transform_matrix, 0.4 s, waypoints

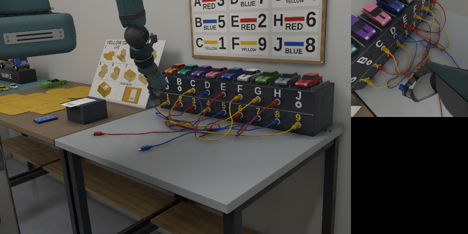R 466 320 113, 5 73 -68, 40 -64 -66, 0, tips 15 38 124, 17 57 126, 6 45 63. Base. Camera -28 -909 407, 41 87 -28, 89 -44 -7
matrix: 0.913 0.405 0.055 0.466 0.238 -0.637 0.734 0.320 0.332 -0.656 -0.677 0.113; gripper: 0.000; thumb: 0.015 0.038 0.124; index: 0.017 0.057 0.126; middle: 0.006 0.045 0.063
base: 0.000 0.000 0.000

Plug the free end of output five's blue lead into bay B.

matrix: 0.995 -0.054 0.086 0.526 -0.096 -0.781 0.618 0.352 0.033 -0.623 -0.782 0.111; thumb: 0.020 0.064 0.113; index: 0.021 0.032 0.114
